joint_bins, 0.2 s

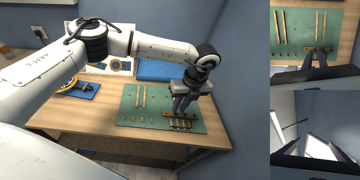R joints 167 -6 145 8 90 57 -124, 385 -15 1883, 63 71 32, 44 2 -90, 128. L joints 93 3 -100 76 -85 81 99, 472 -39 924, 1 0 -100, 45 -89 0, 23. Torso joints 391. Base. Head 22 48. Camera 143 30 1359, 62 26 -74, 38 -92 0

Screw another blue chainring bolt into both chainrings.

128 128 128 128 128 128 128 255 124 127 126 127 125 125 128 45 128 128 128 128 128 128
